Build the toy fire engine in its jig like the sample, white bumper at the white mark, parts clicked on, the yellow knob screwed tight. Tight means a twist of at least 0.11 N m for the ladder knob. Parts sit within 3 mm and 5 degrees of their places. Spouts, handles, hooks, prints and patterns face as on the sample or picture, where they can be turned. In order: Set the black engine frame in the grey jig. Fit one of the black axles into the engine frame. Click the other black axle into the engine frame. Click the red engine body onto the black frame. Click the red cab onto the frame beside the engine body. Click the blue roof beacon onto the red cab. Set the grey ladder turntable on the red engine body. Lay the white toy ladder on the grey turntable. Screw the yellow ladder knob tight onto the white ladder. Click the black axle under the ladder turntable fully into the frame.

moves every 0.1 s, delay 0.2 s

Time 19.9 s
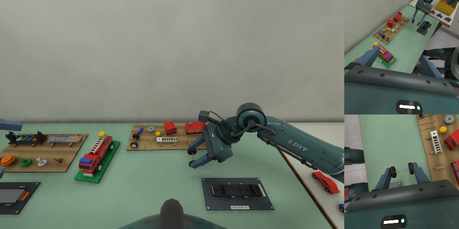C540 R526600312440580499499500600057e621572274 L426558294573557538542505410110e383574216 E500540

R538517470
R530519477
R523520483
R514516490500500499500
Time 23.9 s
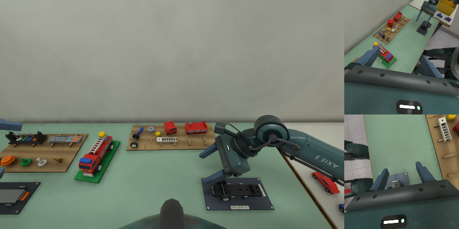C540 R526602310440580499499500600074e621574273 L426558294573557538542505410110e383574216 E500540

R449499532
R448501533
R448502533
R449502533501500500500
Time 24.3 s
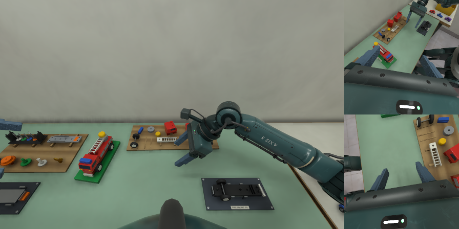C540 R504601324439579499499501600074e601579290 L426558294573557538542505410110e383574216 E500540

R450503532
R451505531
R452508530
R456510529
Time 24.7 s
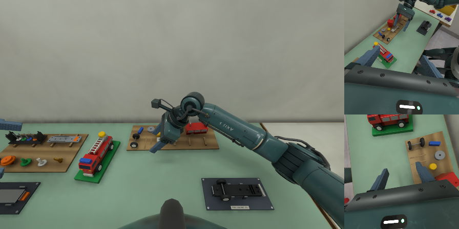C540 R483602337439580499499501600074e579577300 L426558294573557538542505410110e383574216 E500540

R461512526
R470513521
R480511514
R489508509
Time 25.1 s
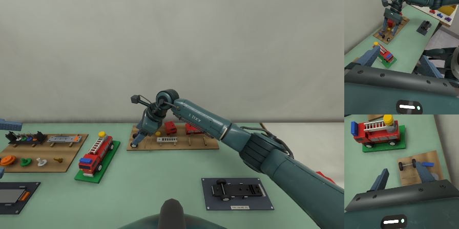C540 R466607347439580499499501600074e560573304 L426558294573557538542505410110e383574216 E500540

R497505505
R500502502
hold
hold
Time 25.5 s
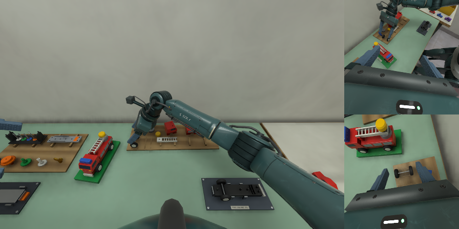C540 R463609349439579499499500600074e556572304 L426558294573557538542505410110e383574216 E500540

hold
R500503500500499500500
R500507500
R501513500
R502518500500499501500
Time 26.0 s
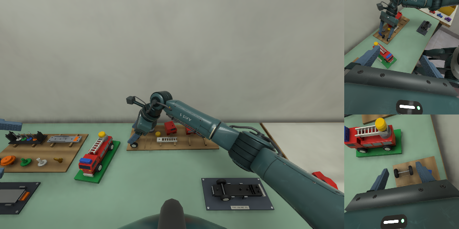C540 R463610349439579499498500600074e555573304 L426558294573557538542505410110e383574216 E500540

R501520500
R500517500
R500511500
R500507499
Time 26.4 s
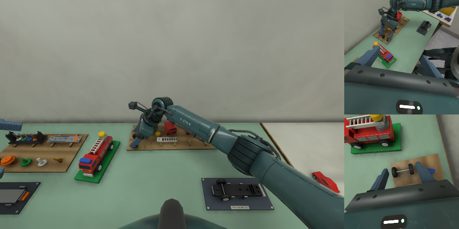C540 R464617350438579498497500600074e555576302 L426558294573557538542505410110e383574216 E500540

R500503500
hold
hold
R500499500500500500472
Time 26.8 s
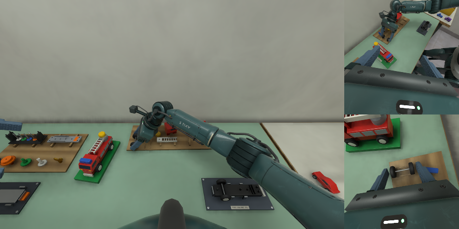C540 R464619349438579498497500600074e555576302 L426558294573557538542505410110e383574216 E500540

hold
hold
hold
hold
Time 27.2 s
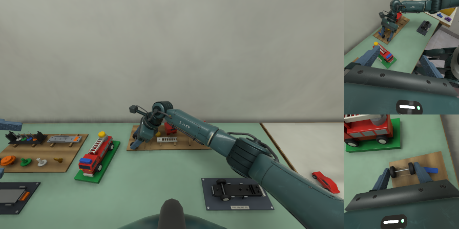C540 R464619349438579498497500600058e555576302 L426558294573557538542505410110e383574216 E500540

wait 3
R501497499
R504493498
R512488495
R521485490
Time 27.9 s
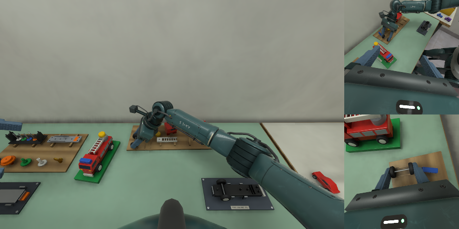C540 R464618349438579498497500600057e556576302 L426558294573557538542505410110e383574216 E500540

R532484484
R541485479
R547487477e551509488
R550490475e551508483
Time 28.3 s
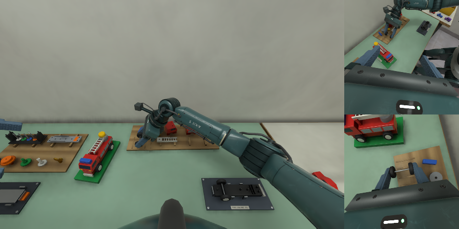C540 R474612344439579499498499600057e572578301 L426558294573557538542505410110e383574216 E500540

R551491475e551505480
R552492475
R552493474499500500500
R551494474
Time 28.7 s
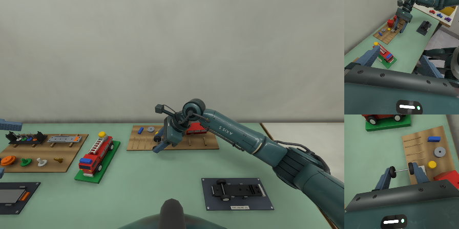C540 R495608334438579499498499600057e593580293 L426558294573557538542505410110e383574216 E500540

R552495474
R553496474500500500500
R552496474
R552497474
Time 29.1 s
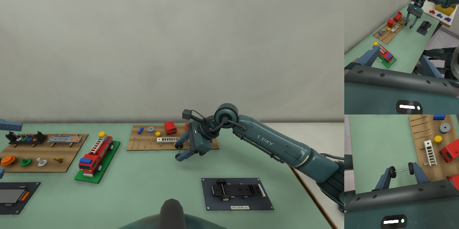C540 R517605324438579499498500600057e613577280 L426558294573557538542505410110e383574216 E500540

R551498475499500500500
R552500475
R551502475
R550504475
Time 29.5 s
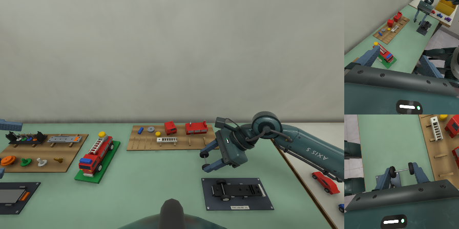C540 R538604313438579499499500600057e630567262 L426558294573557538542505410110e383574216 E500540

R548507476500500499500
R545511478
R537514482
R529515487
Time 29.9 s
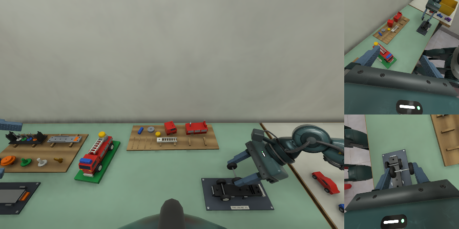C540 R558606303439579500499500600057e640549244 L426558294573557538542505410110e383574216 E500540

R518512492
R509508495
R503504498
hold
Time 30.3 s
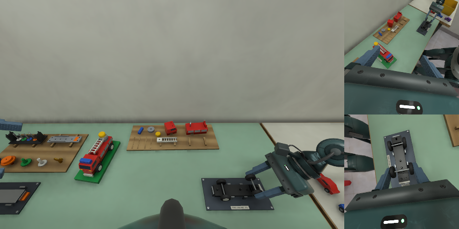C540 R569612298439579499499500600057e641541240 L426558294573557538542505410110e383574216 E500540

hold
R500500500
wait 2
R500501501
R500502501501501500500
R499504501
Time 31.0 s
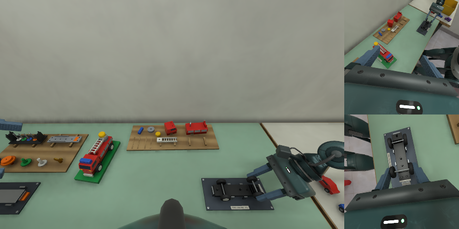C540 R569612298439579499499500600057e641541240 L426558294573557538542505410110e383574216 E500540

R500506500
R500509500
R500511500
R500511500
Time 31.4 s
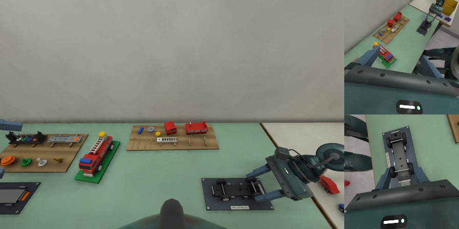C540 R569615298439579501500499600057e641542240 L426558294573557538542505410110e383574216 E500540

R500508500
R500504500
hold
hold
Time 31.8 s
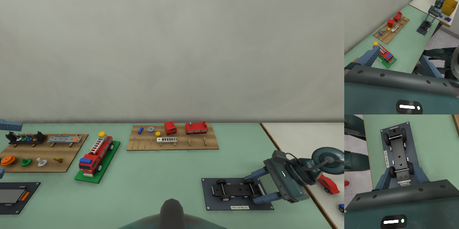C540 R569618298439579501500499600057e641544241 L426558294573557538542505410110e383574216 E500540

R500500500
hold
hold
hold
R500500500500500500512
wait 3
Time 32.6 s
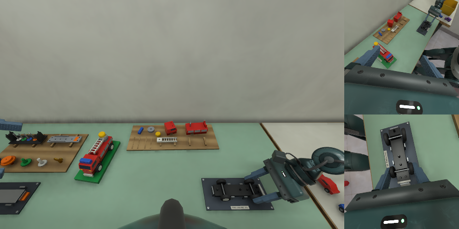C540 R569618298439579501500499600066e641544240 L426558294573557538542505410110e383574216 E500540

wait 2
R500497500
R500493500
R500485500
R500478500
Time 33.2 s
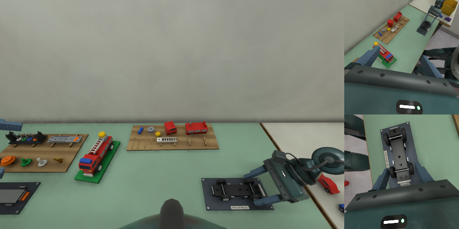C540 R569617298439579501500499600069e641543240 L426558294573557538542505410110e383574216 E500540

R499472502
R497470505500500500497
R492471513
R486475523500499500500
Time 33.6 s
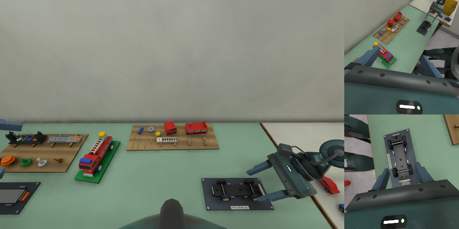C540 R569607299439579501500499600069e641539239 L426558294573557538542505410110e383574216 E500540

R479480536
R474484544499498500500
R471488549499498499500
R470491550
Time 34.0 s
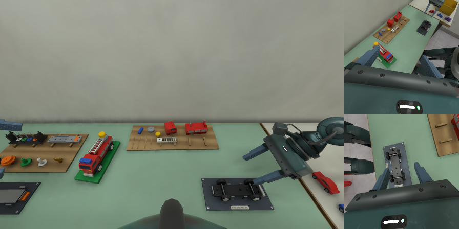C540 R562598310439579500498499600066e638556251 L426558294573557538542505410110e383574216 E500540

R469493550500499499500
R470494549500498499500
R470495549
R471496549501498499500
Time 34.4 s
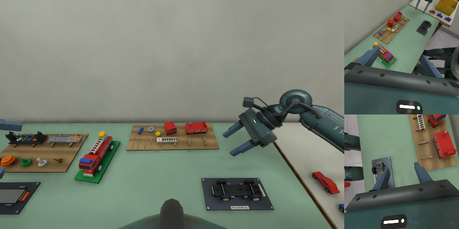C540 R550594330440580497496500600066e623569275 L426558294573557538542505410110e383574216 E500540

R471497549501498499500
R471498549
R473500545500499499500
R478502538
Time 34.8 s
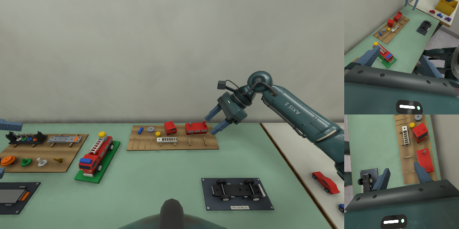C540 R538592351442581495492500600066e605568294 L426558294573557538542505410110e383574216 E500540

R485503527501499500500
R492503516
R497502508
hold
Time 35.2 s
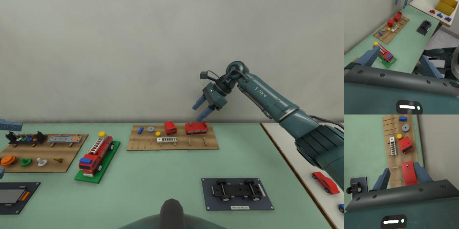C540 R529592365442582494491501600066e592564302 L426558294573557538542505410110e383574216 E500540

hold
hold
hold
R500500500500500499500
R500499500500500498500
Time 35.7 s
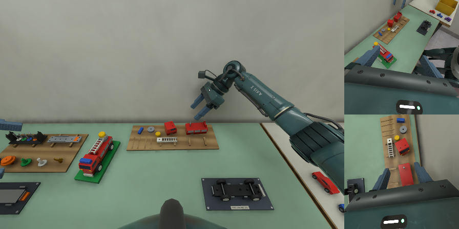C540 R529593366442581495491500600066e592564302 L426558294573557538542505410110e383574216 E500540

R500499501500500496500
R500499502501499494500
R500500502501499493500
R500501501501499494500
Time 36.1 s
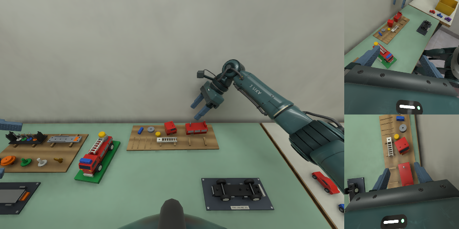C540 R529592366447584495491500600066e591562303 L426558294573557538542505410110e383574216 E500540

R501502501500500495500
R500502501500500497500
hold
hold
